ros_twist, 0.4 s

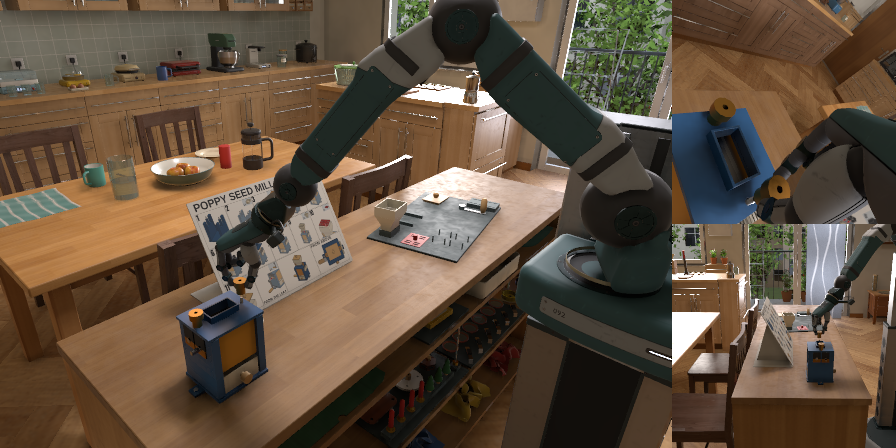R 356 -541 995, -3 -4 -100, 51 -86 2, 10, tips 15 30 124, 16 64 125, 7 45 62. Base. Camera 786 136 1474, -65 -63 -42, -70 72 1

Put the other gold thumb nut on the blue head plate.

twist: {linear: {x: 0.003, y: 0.002, z: 0.000}, angular: {x: 0.00, y: 0.00, z: 0.00}}
gripper: {position: 0.000}
thumb: {thumb_x: 0.000, thumb_y: 0.000, thumb_z: 0.000}
index: {index_x: 0.000, index_y: 0.000, index_z: 0.000}
middle: {middle_x: 0.000, middle_y: 0.000, middle_z: 0.000}
cmd_vel: {linear: {x: 0.000, y: 0.000}, angular: {z: 0.000}}
